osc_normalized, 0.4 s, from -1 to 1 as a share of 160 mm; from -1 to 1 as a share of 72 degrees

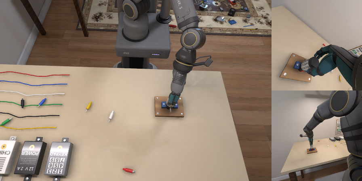R 489 161 105, -1 -1 -100, 94 -35 0, 44, tips 13 11 105, 20 68 105, 6 68 105. Base. Camera 786 17 677, -48 0 -88, -4 100 2

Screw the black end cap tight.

[-0.004, 0.000, -0.005, -0.001, 0.001, 0.463, -0.10, 0.000, 0.000, 0.000, 0.000, 0.000, 0.000, 0.000, 0.000, 0.000, 0.000, 0.000, 0.000]
